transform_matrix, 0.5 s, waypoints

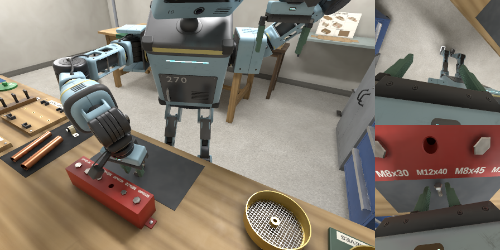R 570 -124 36, -25 6 -97, -23 -97 -1, 35. L 323 287 352, 0 0 -100, 0 -100 0, 110. Base. Camera 968 60 504, -81 -5 -58, -8 100 2
right matrix: 0.942 -0.227 -0.248 0.570 -0.218 -0.974 0.064 -0.124 -0.256 -0.007 -0.967 0.036; gripper: 0.035
left matrix: 1.000 0.000 0.000 0.323 0.000 -1.000 0.000 0.287 0.000 0.000 -1.000 0.352; gripper: 0.110
base: 0.000 0.000 0.000

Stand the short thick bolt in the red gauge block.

right matrix: 0.942 -0.225 -0.249 0.564 -0.215 -0.974 0.065 -0.124 -0.257 -0.007 -0.966 0.015
